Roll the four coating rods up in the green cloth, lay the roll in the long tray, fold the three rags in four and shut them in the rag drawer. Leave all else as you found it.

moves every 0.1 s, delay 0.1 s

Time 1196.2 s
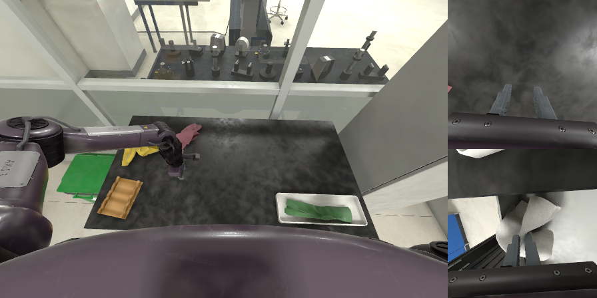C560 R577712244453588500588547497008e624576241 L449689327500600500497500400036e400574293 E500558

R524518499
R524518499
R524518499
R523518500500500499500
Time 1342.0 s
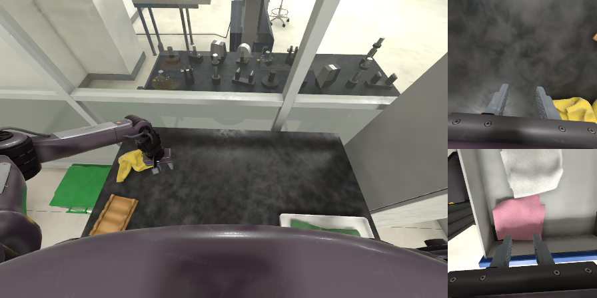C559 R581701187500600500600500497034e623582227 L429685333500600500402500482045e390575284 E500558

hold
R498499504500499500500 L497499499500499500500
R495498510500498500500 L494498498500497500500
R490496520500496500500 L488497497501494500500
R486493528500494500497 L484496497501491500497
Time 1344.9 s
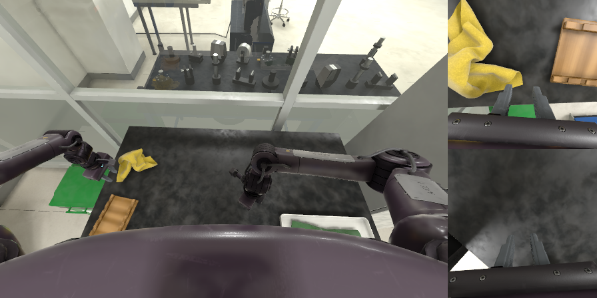C560 R522676294500600500556500583025e593589286 L366691324500600500485500401033e378575266 E500558

R493492517500490500500e487481518 L492508498501493500500
R496494510500494501500e492488510 L496504499500496500500
Re496495504 L499501499
hold
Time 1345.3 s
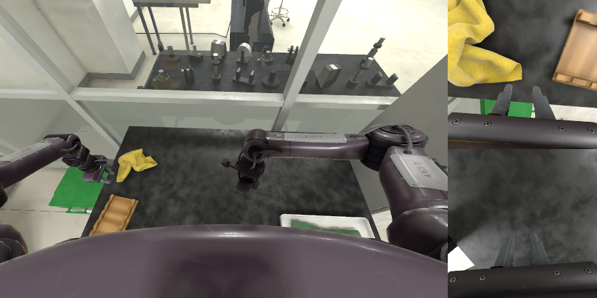C560 R518673303500600500542500591025e588581294 L361695324500600500497500400033e381578268 E500558

R501500499
hold
L501499499
L501500501500498501500
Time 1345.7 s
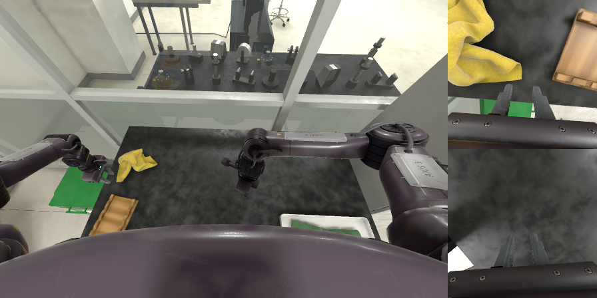C560 R518673303500600500542500591025e588580295 L361695324500600500497500400033e381579268 E500558

L501502504500496501500
L501505507500493500500
L501509509500490500497
L500513510500488500500
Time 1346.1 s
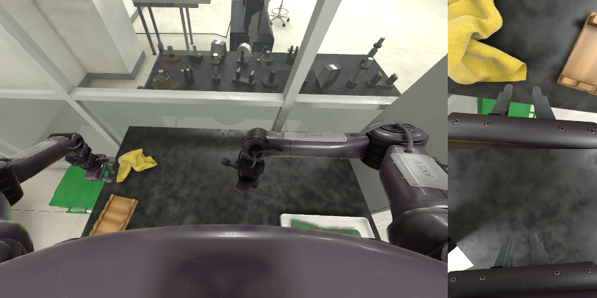C560 R518673303500600500542500591025e588580295 L361698327500600500507500400033e386583273 E500558

L501515508500488500500
L502515504500493501500e538522523
L501513502e537521517
L501508502501500501500e528517510
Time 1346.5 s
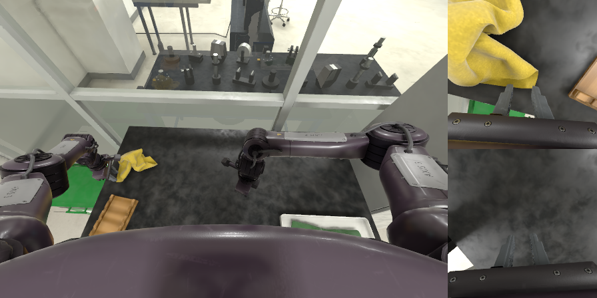C560 R518673303500600500542500591025e588580294 L361705330500600499519499402030e397590280 E500558

L502503500e515511503
hold
hold
hold
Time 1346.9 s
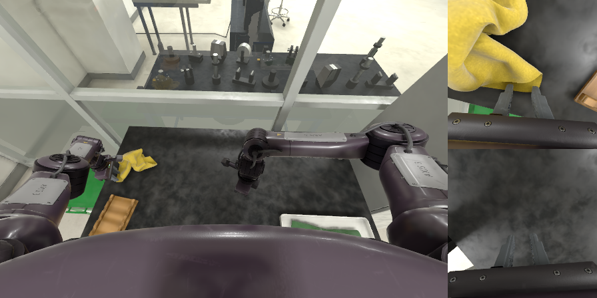C560 R518673303500600500542500591025e587580295 L360707331500600500518500402030e404595283 E500558

hold
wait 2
L502498497500500501500
L502498497500500502500e495496500
L502498497499500504500e490491499
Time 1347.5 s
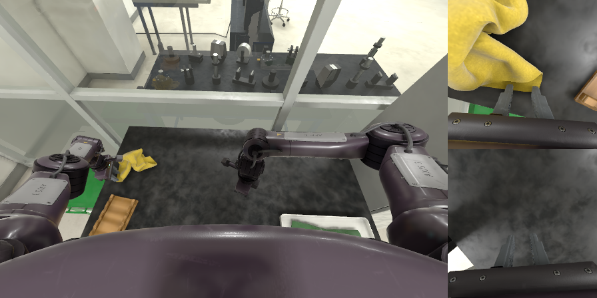C560 R518673303500600500542500591025e588580294 L360707331499600500518500402030e404595283 E500558

L502498498499500506500e490491499
L503498497499500507500
L502497497499500506500
L502497497499500505500
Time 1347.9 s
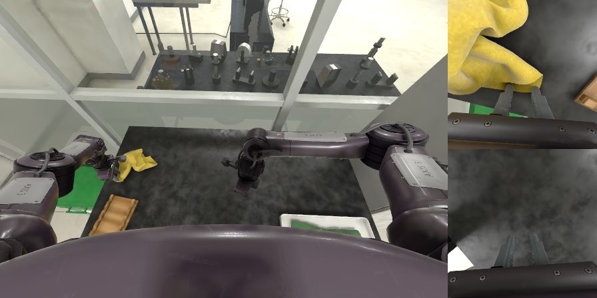C560 R518673303500600500542500591025e588580295 L361708331491600498518500402030e399590281 E500558

L502498498500500503500
hold
hold
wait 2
L502498497
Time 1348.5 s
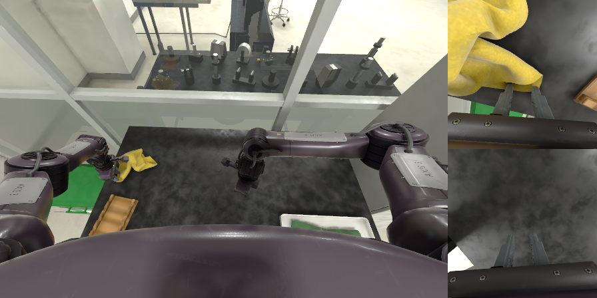C560 R518673303500600500542500591025e588580295 L361708331487599498518500402030e398589281 E500558

L503497496
hold
hold
hold
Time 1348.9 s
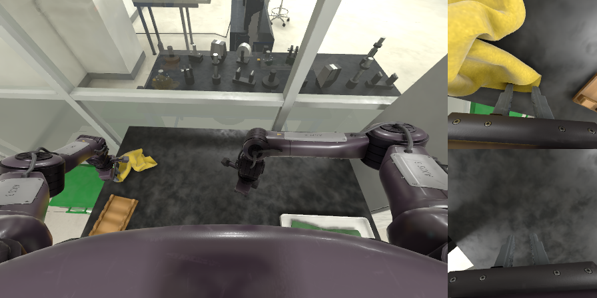C560 R518673303500600500542500591025e588580295 L361707330487599498518500402030e396589281 E500558

hold
L502499498
L501500498
L501501498
L501501498
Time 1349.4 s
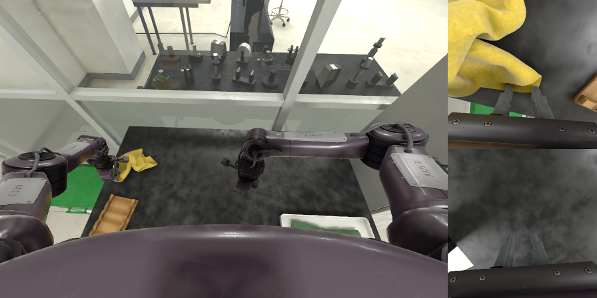C560 R518673303500600500542500591025e588580295 L361708330487599498518500402030e397589281 E500558

hold
L502501498500500501493
hold
L501500499500500500500
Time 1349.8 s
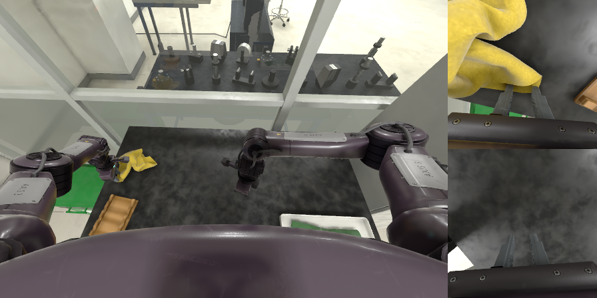C560 R518673304499600500542500591025e587580295 L360708331486599498518500402030e398590282 E500558

L501500500
L501500500500500500493
hold
L502500499500500500493
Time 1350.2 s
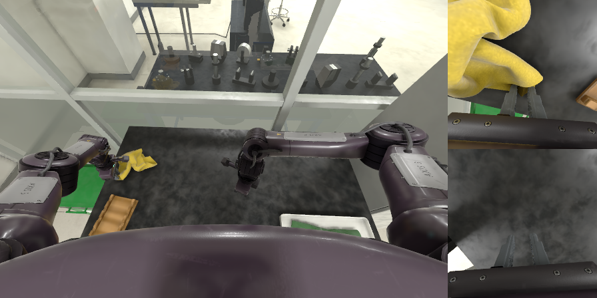C560 R518673304500600500542500591025e587580295 L360708331486599497518500402017e401592283 E500558

hold
L503500499500500500497
hold
L503499498500500500497
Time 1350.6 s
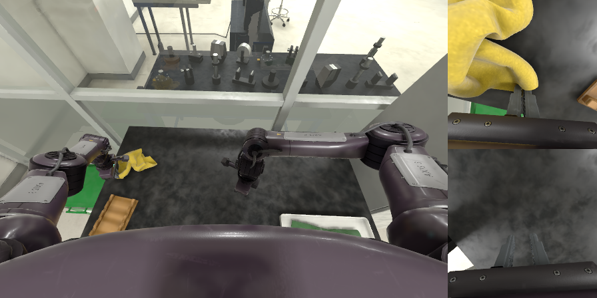C560 R518673304500600500542500591025e587580295 L360708332487599497519500402003e403593284 E500558

hold
hold
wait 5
L503495497
R500499500501500501500 L504489497501501499500
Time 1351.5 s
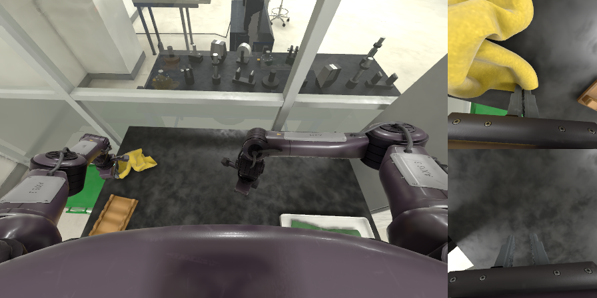C560 R518673303500600500542500591025e587580295 L360708332487599497519500402002e404593284 E500558

R498499501502500503500 L505478498501503497500
R496499501502500504500 L508468498501504495500
R496499501503500506500 L512464499500508495500
R496499503503500507500 L516464499500513496500
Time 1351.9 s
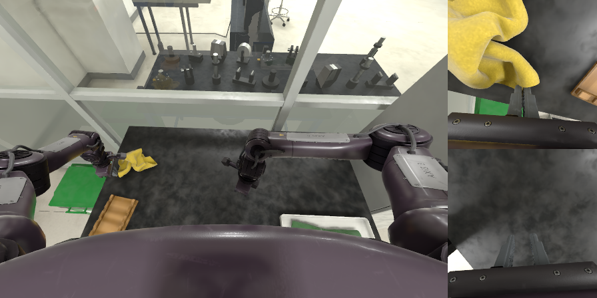C560 R516672304495600502542500591025e591580293 L363698332491600499513500401002e387579276 E500558

R495499505504500507500 L520466500500516497500
R493498505504501508500 L522468500499518497500
R492498504504501508500 L523470501499519498500
R493499505504500508500 L524471501499519498500
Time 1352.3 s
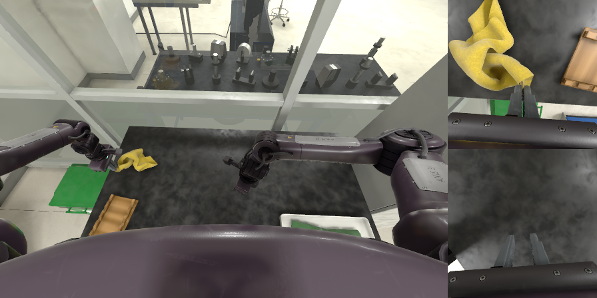C560 R513672307484598508543500590025e596581289 L371683333496600500488500401002e379569271 E500558

R493499506504500508500 L526471501499518498500
R493498505504500508500 L526471501500518498500e497485501
R494498505504500508500 L526472501500519498500
R494498505504501508500 L525473502500519498500
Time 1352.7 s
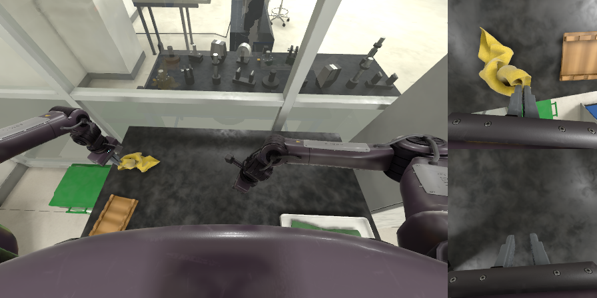C560 R510672309474596513543500590025e599582286 L380673333498600501464500407002e377564269 E500558

R494498504504501508500 L525473501499518499500
R493498504504500508500 L524473502499518500500
R493498505504500508500 L524473502500519500500
R494498505504500508500 L525473502500519500500
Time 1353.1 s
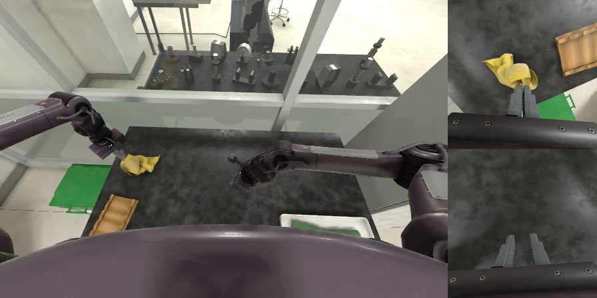C560 R506671312461590519544500590025e603583281 L392659335499600500436500423002e376559269 E500558

R494498504504500508500 L525473502500518500500
R494497504504501508500 L526474503500518500500
R494497504504501508500e502502496 L526475503499518500500e507489512
R494497504504500508500 L526475503499519500500e508484515
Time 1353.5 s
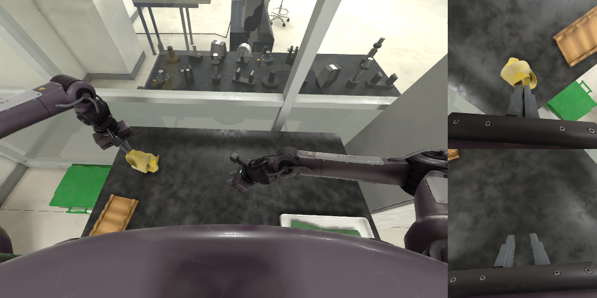C560 R503671314452584524544500590025e606584279 L402649336499600501419500442002e377556270 E500558

R494498505504500508500 L526475503500519500500e510479514
R494498505504501508500 L526476502500518500500e510477513
R494498504504501508500 L524477501500518500500e512477513
R494497504504500508500 L524477501500518500500e513478513
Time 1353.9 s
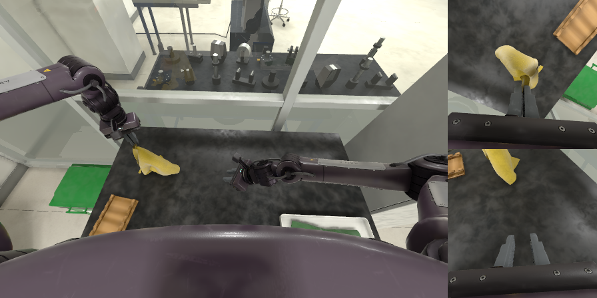C560 R500670317443577529545500589025e607585276 L413639338500600501405500468002e380547275 E500558

R494497504504500508500 L524477502500518500500e513482513
R494497504504500508500 L524479502500519500500e514483513
R493497504504501508500 L523480502500519500500e516479512
R493497504505501508500 L523479502500518500500e515483511
